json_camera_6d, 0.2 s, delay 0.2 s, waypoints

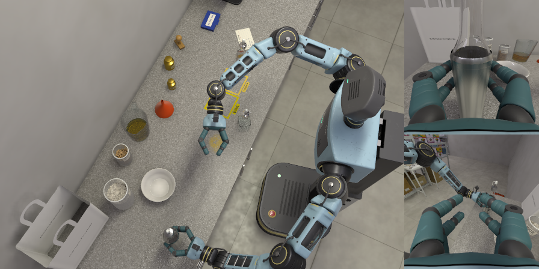R 38 61 1443, -6 99 -8, -100 -7 -3, 28, tips 19 -22 131, 19 22 131, -19 22 131, -19 -22 131. L -117 402 1575, -89 -38 23, 44 -84 32, 51, tips 19 33 131, 19 -35 131, -19 -35 131, -19 33 131. Camera 2669, -2 -37 -93
{"right": {"position": [0.038, 0.061, 1.443], "rotation": [0.039, -0.076, -0.996, -0.997, -0.066, -0.034], "gripper": 0.028, "thumb": [0.019, -0.022, 0.131], "index": [0.019, 0.022, 0.131], "middle": [-0.019, 0.022, 0.131], "ring": [-0.019, -0.022, 0.131]}, "left": {"position": [-0.117, 0.402, 1.575], "rotation": [-0.073, -0.393, -0.916, 0.441, -0.837, 0.324], "gripper": 0.051, "thumb": [0.019, 0.033, 0.131], "index": [0.019, -0.035, 0.131], "middle": [-0.019, -0.035, 0.131], "ring": [-0.019, 0.033, 0.131]}}

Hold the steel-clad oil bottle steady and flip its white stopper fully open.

{"right": {"position": [0.035, 0.080, 1.445], "rotation": [-0.016, -0.135, -0.991, -0.994, -0.103, 0.030], "gripper": 0.028, "thumb": [0.019, -0.022, 0.131], "index": [0.019, 0.022, 0.131], "middle": [-0.019, 0.023, 0.131], "ring": [-0.019, -0.023, 0.131]}, "left": {"position": [-0.084, 0.345, 1.566], "rotation": [-0.068, -0.403, -0.912, 0.626, -0.729, 0.276], "gripper": 0.036, "thumb": [0.019, 0.005, 0.121], "index": [0.019, 0.008, 0.114], "middle": [-0.019, 0.008, 0.114], "ring": [-0.019, -0.008, 0.114]}}
